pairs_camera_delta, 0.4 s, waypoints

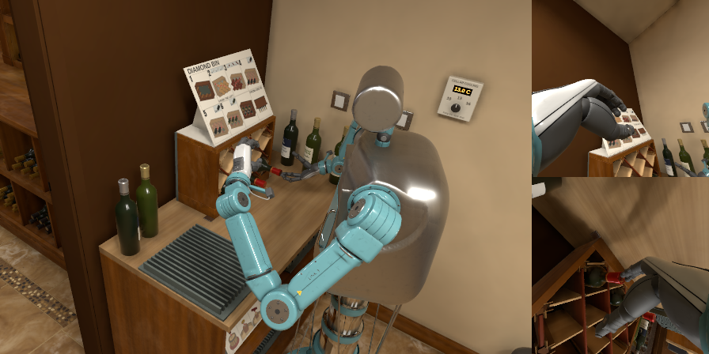R 103 -56 1822, -91 -42 -4, -39 79 47, 96, tips 15 -11 123, 20 105 124, 4 105 125. L -27 -69 1206, 36 -18 92, 27 96 8, 29, tips 15 -25 125, 21 -69 126, 4 -69 125. Base. Camera 1053, 10 -85 -52

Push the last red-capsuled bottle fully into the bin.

R: position x=+14 y=+5 z=-7 rotation rx=+0.6 ry=-0.2 rz=+0.9 thumb thumb_x=+0 thumb_y=+0 thumb_z=+0 index index_x=+4 index_y=+0 index_z=+0 middle middle_x=+0 middle_y=+0 middle_z=+0 | L: position x=-1 y=+0 z=+1 grip=+1 thumb thumb_x=+0 thumb_y=+0 thumb_z=+0 index index_x=+0 index_y=+0 index_z=+0 middle middle_x=+0 middle_y=+0 middle_z=+0 | base forward=+0 left=+0 turn_left=+0.0
